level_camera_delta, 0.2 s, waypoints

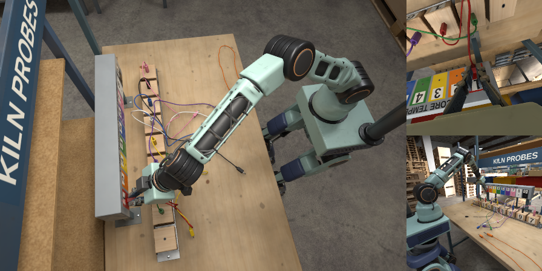R -176 792 148, -56 83 -10, 17 0 -99, 12. Base. Camera 1008, 4 91 41, 100 -4 0

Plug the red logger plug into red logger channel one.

R503499501500500500510
